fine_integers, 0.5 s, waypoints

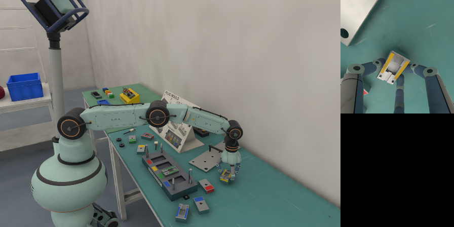R 596 -351 29, 0 0 -100, 49 -87 0, 37, tips 0 -38 147, 14 16 143, -12 16 142. Base. Camera -96 -1035 765, 44 81 -39, 88 -48 -2
59597,-35118,2894,30344,7955,-19,3664,0,-3777,14675,1434,1574,14257,-1222,1569,14237,0,0,0

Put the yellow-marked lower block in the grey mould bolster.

55604,-31714,9064,30620,6698,-7,2032,0,-748,13553,129,90,13257,-16,-15,13226,-7,-3,0
